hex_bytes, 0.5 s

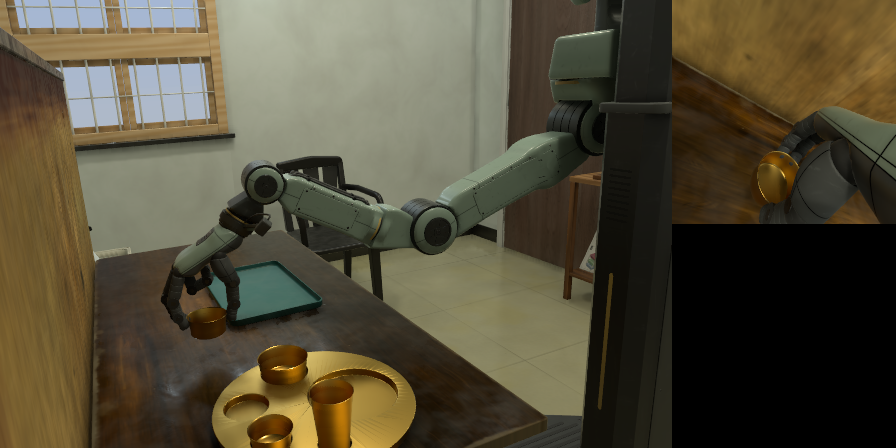R -254 384 861, 0 100 0, -98 0 -21, 62, tips 20 13 149, 31 95 150, 8 94 150, -13 51 67. Base. Camera 1185, -1 25 97, 100 5 0

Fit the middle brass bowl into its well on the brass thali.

DA86CA7ED8078127CB969800800800800800800800800800800800800800800800
